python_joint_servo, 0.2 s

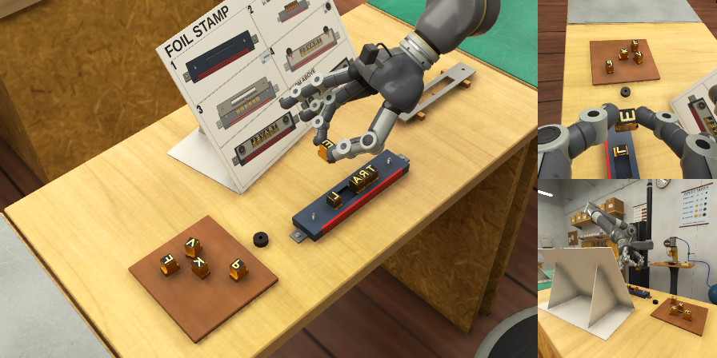R joints 23 64 61 127 16 -16 4, 456 426 175, 16 77 -61, 99 -15 7, 15, tips 0 -21 176, 30 95 176, 0 18 177, -30 95 176. Torso joints 912. Camera -109 920 882, 58 -38 -72, -61 -79 -7
arm.servo_j([0.396, 1.116, 1.068, 2.219, 0.279, -0.277, 0.072])
arm.gripper.move(0.015)
arm.move_thumb(0.000, -0.021, 0.176)
arm.move_index(0.030, 0.095, 0.176)
arm.move_middle(0.000, 0.018, 0.177)
arm.move_ring(-0.030, 0.095, 0.176)
torso.move(0.912)

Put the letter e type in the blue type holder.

arm.servo_j([0.422, 1.210, 1.041, 2.211, 0.271, -0.302, -0.006])
arm.gripper.move(0.000)
arm.move_thumb(0.000, -0.010, 0.172)
arm.move_index(0.030, 0.095, 0.177)
arm.move_middle(0.000, 0.002, 0.171)
arm.move_ring(-0.030, 0.095, 0.177)
